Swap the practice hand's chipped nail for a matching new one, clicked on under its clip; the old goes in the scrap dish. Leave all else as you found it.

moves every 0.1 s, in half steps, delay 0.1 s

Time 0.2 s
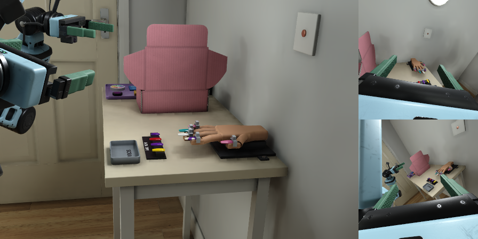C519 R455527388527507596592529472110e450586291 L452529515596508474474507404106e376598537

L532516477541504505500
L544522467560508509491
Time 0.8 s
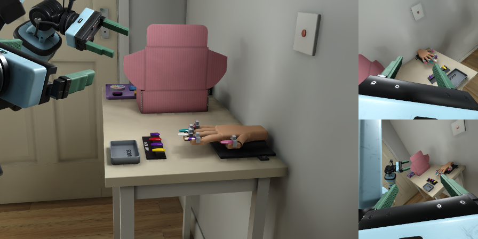C519 R455527388527507596592529472110e450586291 L467537504592534480462564433079e373575545

L552530461573526515500
L552528461573528515491
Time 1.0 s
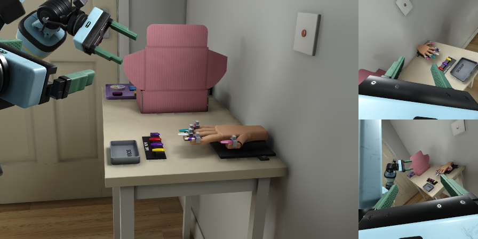C519 R455527388527507596592529472110e450586291 L473541500588545482452577457069e372559547

L552528461570530515500
L552528461569532517491e531340463
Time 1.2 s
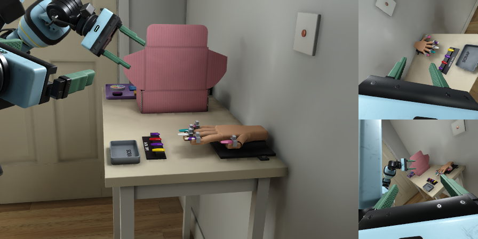C519 R455527388527507596592529472110e450586291 L478544496583554486445582484060e372539545

L552528461565536518500
L552528461560542520491
